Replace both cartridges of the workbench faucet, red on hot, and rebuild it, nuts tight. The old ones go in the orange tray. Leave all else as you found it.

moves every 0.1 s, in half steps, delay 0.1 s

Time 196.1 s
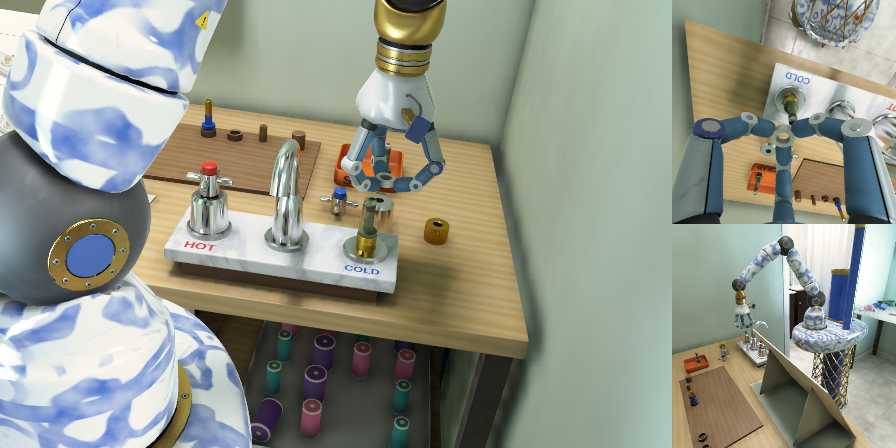C531 R527598431500600500405500530020t500481631i516509632m485508632e494488371

R576544519501472498500
R583554523500470500500
R580556520500472500500
R564556515501478498500
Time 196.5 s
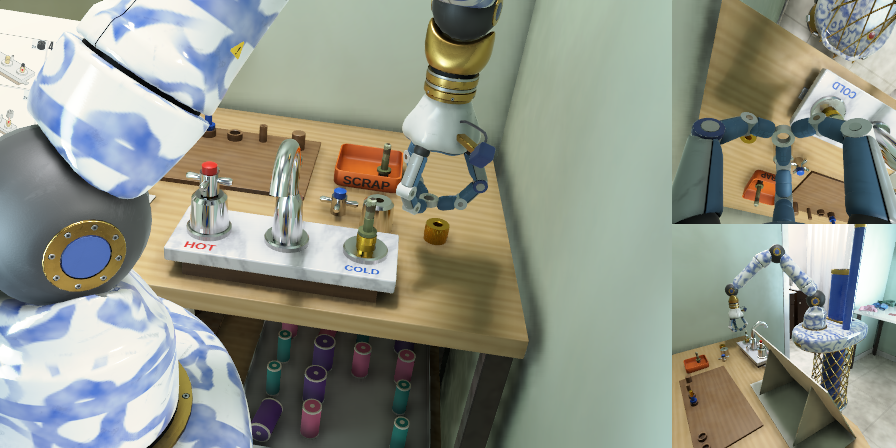C531 R544609435499600499400499510020t500481631i516509632m486508632e508499377

R545558511502484499500
R527568508502490499500
R513578504
R504570501
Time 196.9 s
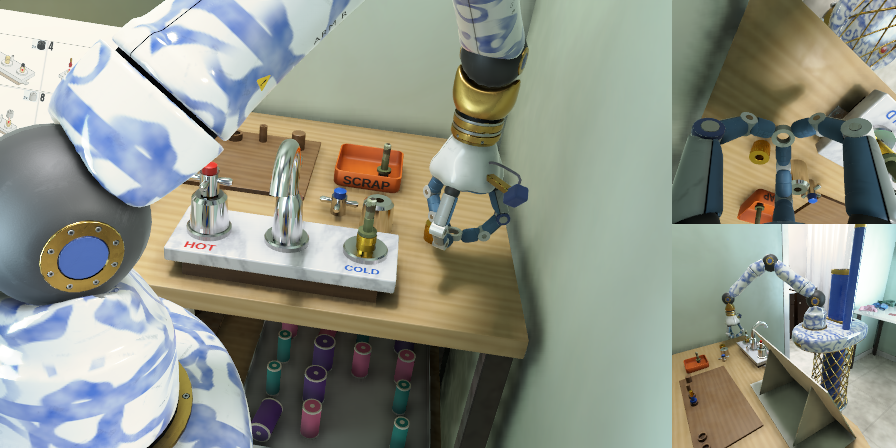C531 R549624436499600500400499504020t500481631i516509632m486508632e515510382

R500556500
R500538500
R500524500t500502500i497498499m503498499
Rt500501500i499499500m501499500
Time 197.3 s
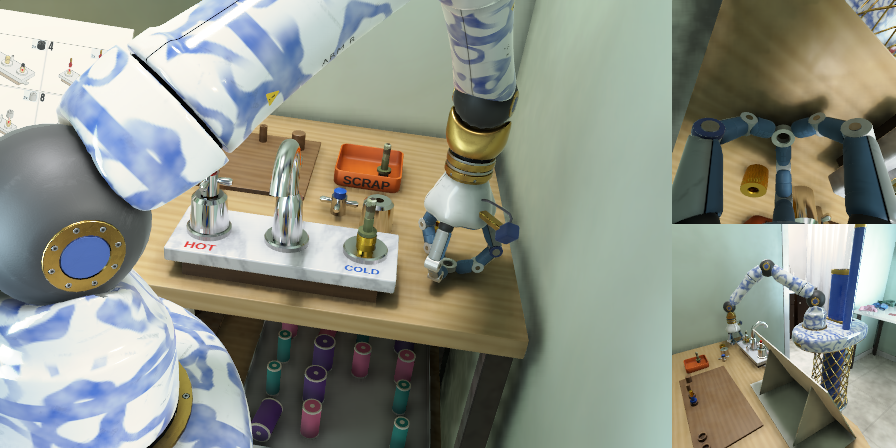C531 R549632436500600500400500504020t500481632i516509632m485508632e517515384

Rt500499500i501500500m499500500
R500500500t500499499i501501499m499501499
Rt500498499i502501499m498501499
Rt500497500i502502500m498502500
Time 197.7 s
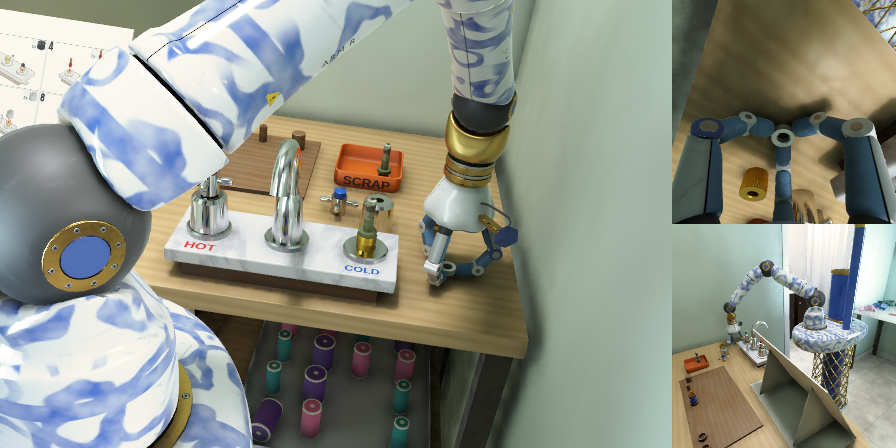C531 R549632436500600500400500504024t500479631i517509632m484509632e517515384

Rt500494500i505503500m494504500
Rt500496501
R500498500i504502500
R500488500
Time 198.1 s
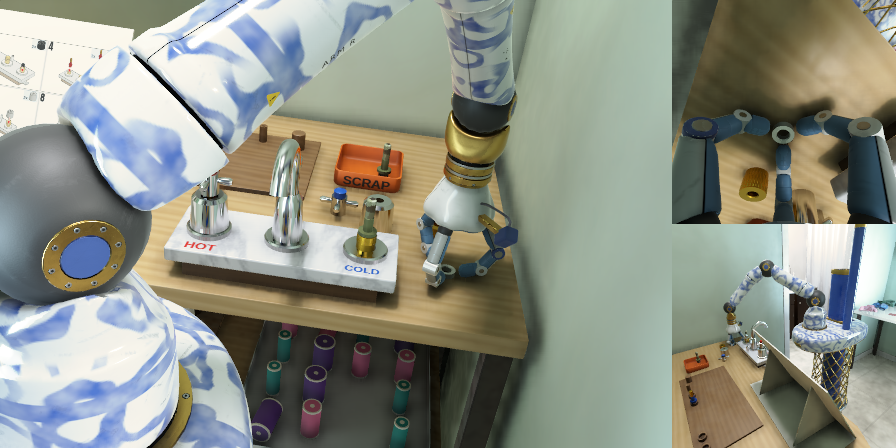C531 R549632436500600500400500504035t500474632i522512632m478512632e517515384

R498474499m499501500
R498450499
R498430499
R494422498
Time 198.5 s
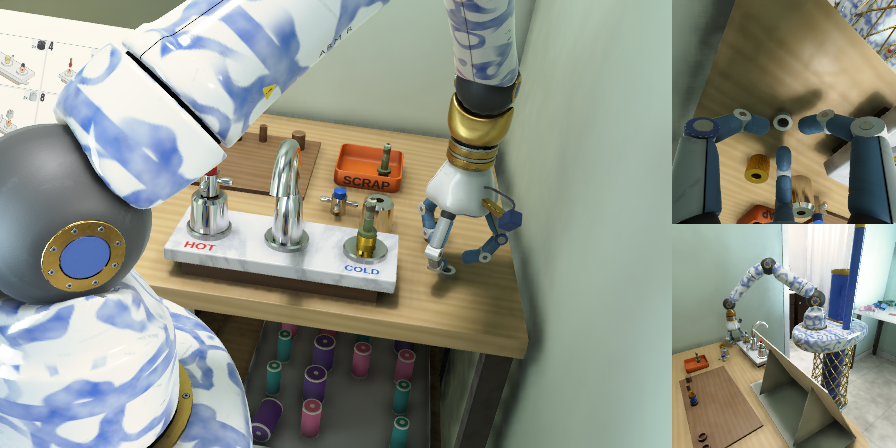C531 R549622436500600500400500504036t500474632i523513632m478513632e515509381

R487426496500502500500t500503500i498499500m502499500
R471434493500510500500t500502500
R452442488498518499500t500505498i494497497m506497497
R432448484498526501500t500499500i499500500m501500500
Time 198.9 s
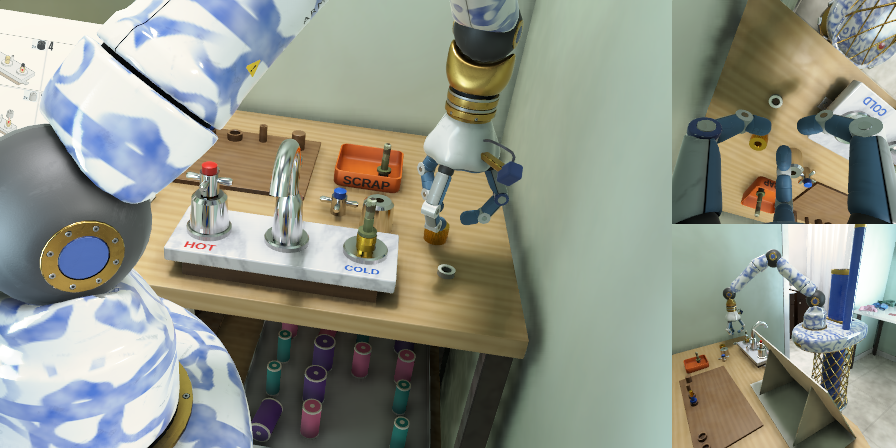C531 R542607435501600500401501511030t500477632i520511632m480511632e507499377

R420450480499528502500t500503499i495498498m504498498
R422454481499526502500t500500501i500500502m499500502
R432460484499524502500t500502499i498499499m503498499
R445472488499520502500t500505497i493496496m508496496
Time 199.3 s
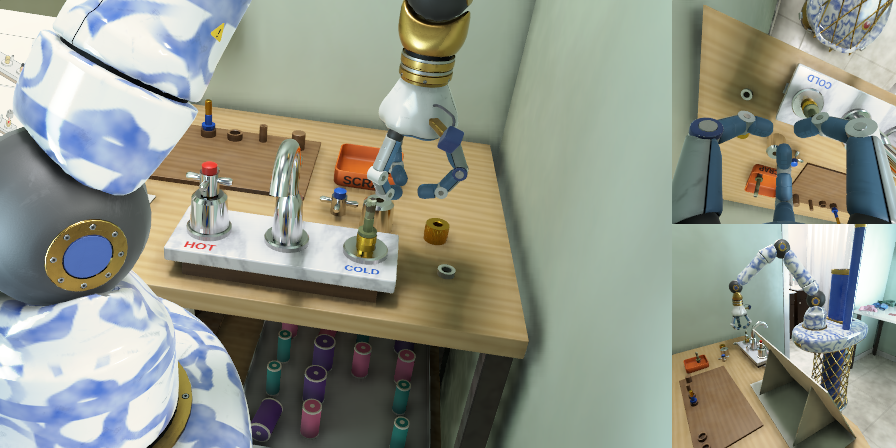C531 R527598431501600500405501530026t500478632i518510632m482510632e495488371

R457486489499516502500t500500501i501501501m499501501
R473508492498510501500t500498502
R487530496
R494546500i502501501
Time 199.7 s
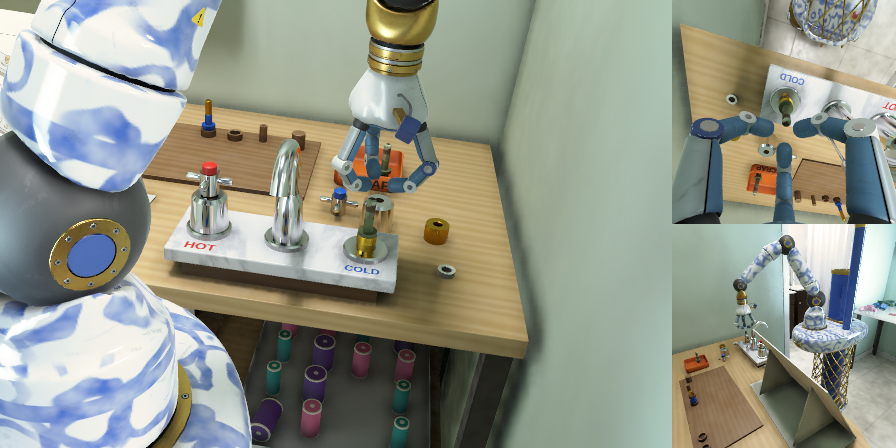C531 R520599429500600500407500538027t500478632i518511632m482511632e491486371

R498548499t500503500i498499500m502499500
R500536500t500506500i496497500m504497500
R500522500
R500510500t500504500i496497500m504497500
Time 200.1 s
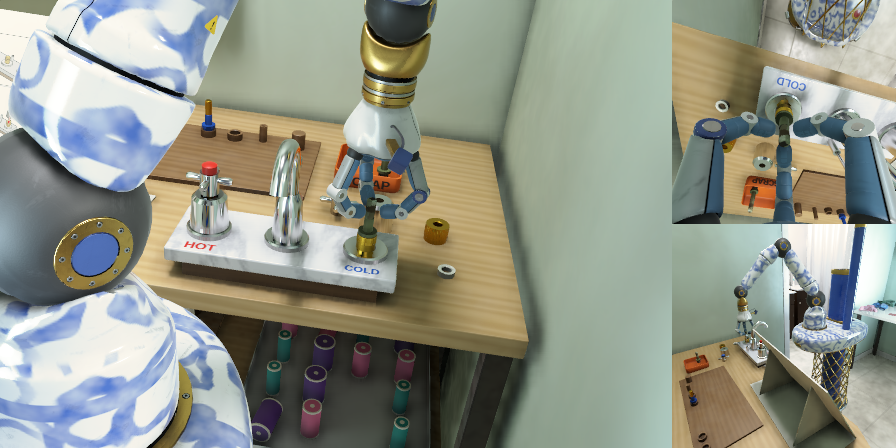C531 R520607429500600499407500538018t500484632i515509632m485509632e494489374

Rt500503500i496498500m504498500
Rt500504500i496498500m504498500
Rt500504500i496498500m504498500
Rt500504500i496498500m504498500
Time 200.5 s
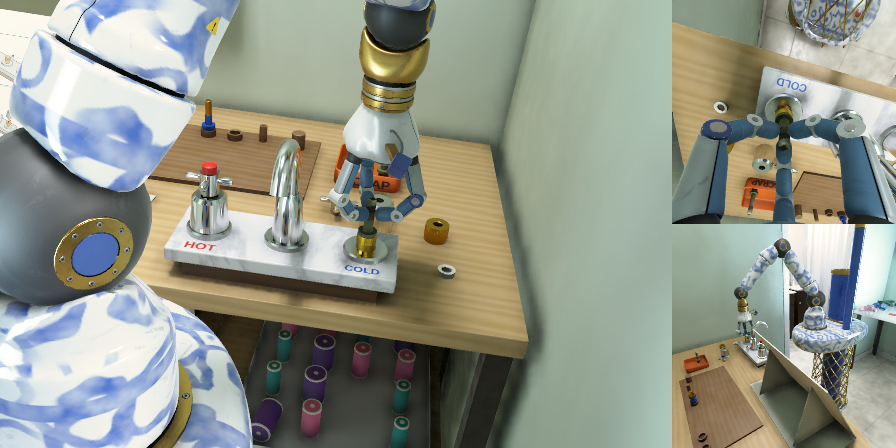C531 R520607429500600499407500538009t500488633i511506633m489506633e494489375

Rt500502500i500499500m501500500
Rt500503497i495497496m505497496
Rt500506495i490494492m510494492
Rt500509493i487493489m513492489
